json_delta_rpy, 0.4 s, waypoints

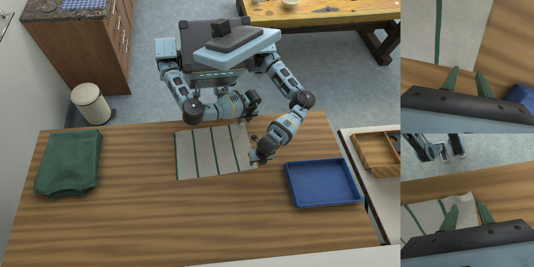R 318 149 51, -1 -3 -100, -6 100 -3, 43. L 575 160 50, 0 -3 -100, -5 100 -2, 40. Base. Camera 998 -187 1172, -49 6 -87, 11 99 1

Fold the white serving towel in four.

{"right": {"position": {"x": -0.6, "y": -1.0, "z": -37.0}}, "left": {"position": {"x": -0.8, "y": -4.4, "z": -36.1}}}
